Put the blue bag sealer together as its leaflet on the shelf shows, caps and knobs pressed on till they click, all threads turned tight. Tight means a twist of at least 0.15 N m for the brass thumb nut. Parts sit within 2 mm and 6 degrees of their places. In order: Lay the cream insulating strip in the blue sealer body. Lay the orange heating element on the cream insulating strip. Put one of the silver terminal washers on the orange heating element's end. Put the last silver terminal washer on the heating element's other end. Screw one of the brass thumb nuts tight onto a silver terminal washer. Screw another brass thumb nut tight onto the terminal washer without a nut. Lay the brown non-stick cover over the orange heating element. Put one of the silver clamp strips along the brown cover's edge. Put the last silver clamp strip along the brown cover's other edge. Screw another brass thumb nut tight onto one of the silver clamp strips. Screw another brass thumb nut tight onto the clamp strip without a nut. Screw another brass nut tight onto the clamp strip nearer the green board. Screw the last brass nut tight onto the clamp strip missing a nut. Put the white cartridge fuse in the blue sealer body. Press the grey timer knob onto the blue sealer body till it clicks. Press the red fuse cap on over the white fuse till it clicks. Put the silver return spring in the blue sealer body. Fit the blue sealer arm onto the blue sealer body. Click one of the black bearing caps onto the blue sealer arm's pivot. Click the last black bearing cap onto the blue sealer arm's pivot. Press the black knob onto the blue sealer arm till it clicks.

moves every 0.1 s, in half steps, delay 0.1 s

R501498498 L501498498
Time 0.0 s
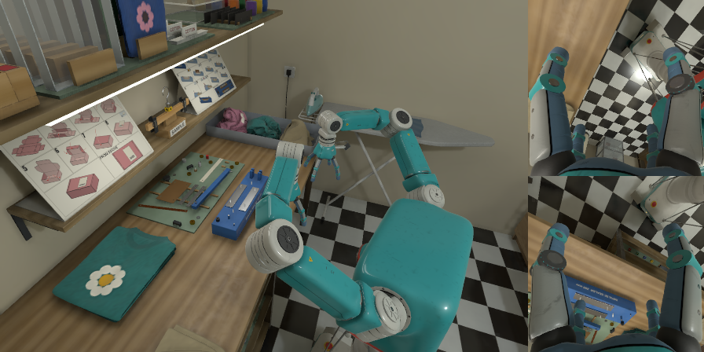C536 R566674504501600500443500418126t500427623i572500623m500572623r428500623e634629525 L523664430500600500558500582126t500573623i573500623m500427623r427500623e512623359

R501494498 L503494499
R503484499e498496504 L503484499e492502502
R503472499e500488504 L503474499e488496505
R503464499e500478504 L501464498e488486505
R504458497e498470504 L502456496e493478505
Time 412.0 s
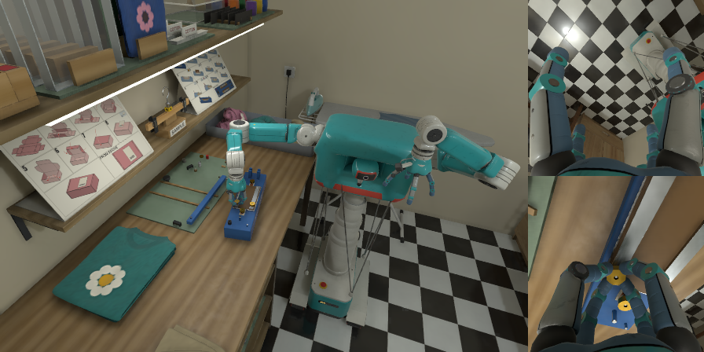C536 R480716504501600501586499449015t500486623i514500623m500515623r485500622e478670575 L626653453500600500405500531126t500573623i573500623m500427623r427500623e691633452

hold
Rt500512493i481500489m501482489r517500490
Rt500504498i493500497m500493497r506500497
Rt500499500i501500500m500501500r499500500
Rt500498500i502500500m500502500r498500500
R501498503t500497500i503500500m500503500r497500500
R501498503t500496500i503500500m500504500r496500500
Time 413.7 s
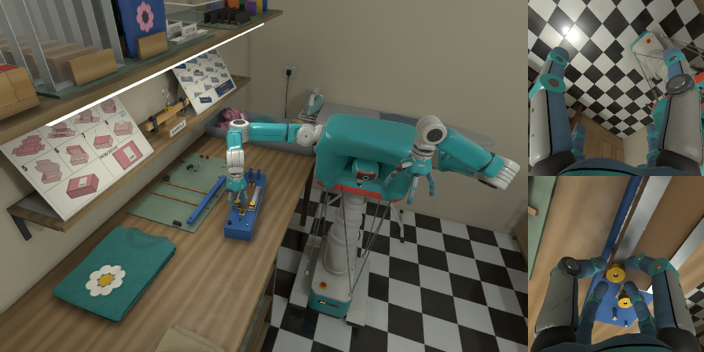C536 R480715504501600501585499448033t500477623i523500623m500523623r477500623e478670575 L626653453500600500405500531126t500573623i573500623m500427623r427500623e691633452

R483478511498470499500i499500500
R469490519498442499500t500501500i499500500
R456496526499424502500
R450494529499414502500e504484523
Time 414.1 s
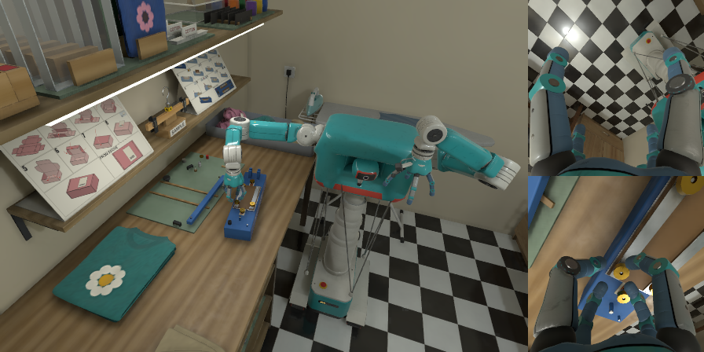C536 R478711505502600501592499462035t500476623i524500623m500524623r476500623e478666577 L626653453500600500405500531126t500573623i573500623m500427623r427500623e691633452

R447494530500410500500e504490523
R447496530500408500500
R449496531500408500500
R449496531500408500500
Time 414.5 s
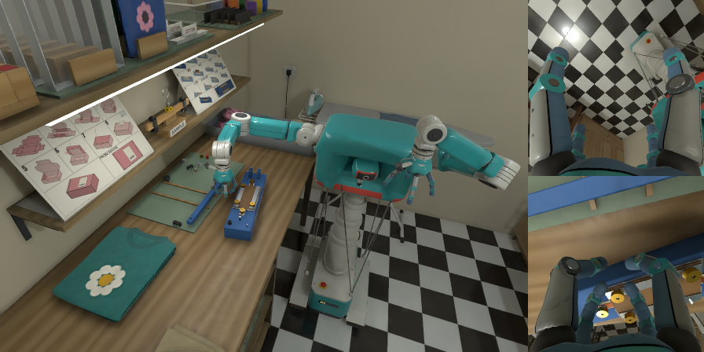C536 R465710512501600501594499534034t500477623i524500623m500524623r476500623e479663582 L626653453500600500405500531126t500573623i573500623m500427623r427500623e691633452

R447494530499408502500
R449494531499406502500
R449494531500408500500e503502511
R449496531500408500500
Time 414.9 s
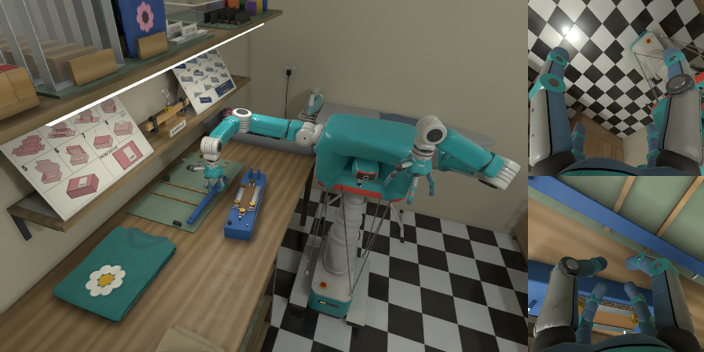C536 R454710518500600501550499586034t500477623i524500623m500524623r476500623e480660585 L626653453500600500405500531126t500573623i573500623m500427623r427500623e691633452

R450496529500408500500
R450494529500410500500
R456496526500420500500
R462496523500432500500
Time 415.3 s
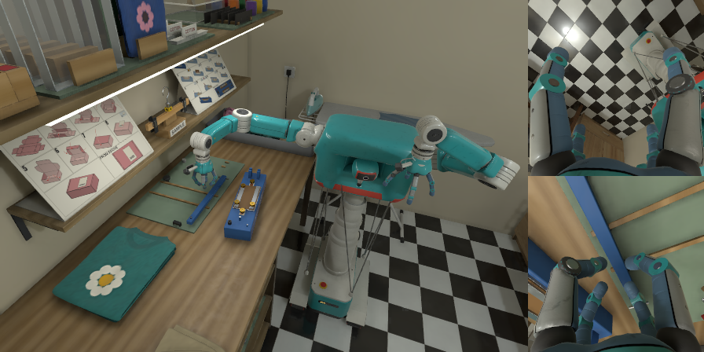C536 R442709524500600501485499599034t500477623i524500623m500524623r476500623e480661586 L626653453500600500405500531126t500573623i573500623m500427623r427500623e691633452

R472496517500450500500
R484496509499468502500
R493498505499484502500
hold
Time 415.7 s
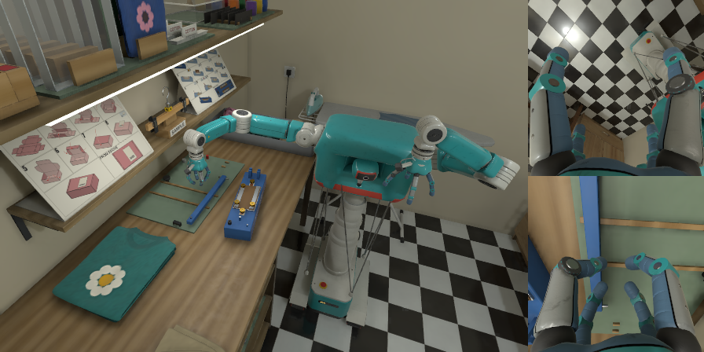C536 R436709528500600500448500585034t500477623i524500623m500524623r476500623e480662585 L626653453500600500405500531126t500573623i573500623m500427623r427500623e691633452

hold
hold
B496500499
B485500497
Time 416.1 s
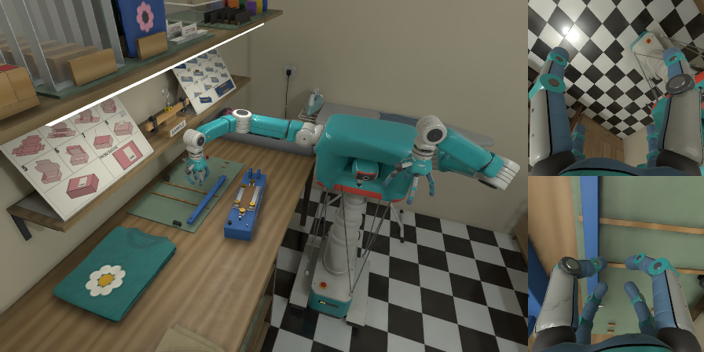C536 R435709528500600500446500584034t500477623i524500623m500524623r476500623e480662585 L626653453500600500405500531126t500573623i573500623m500427623r427500623e691633452

R502496505500500500500 B476500496
B476499502
B485498503
hold
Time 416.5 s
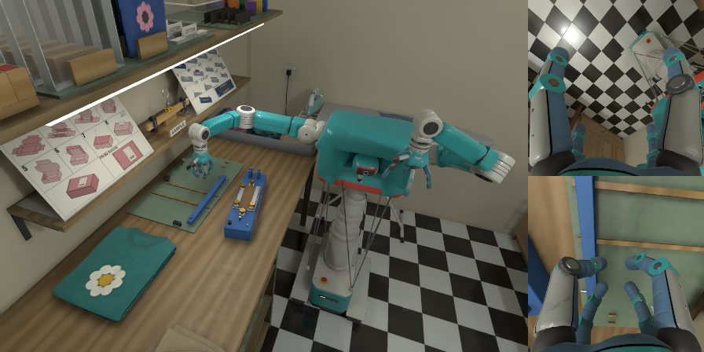C536 R438708541500600500448500585034t500477623i524500623m500524623r476500623e483662596 L627653463500600500406500533126t500573623i573500623m500427623r427500623e692633459

hold
hold
hold
hold
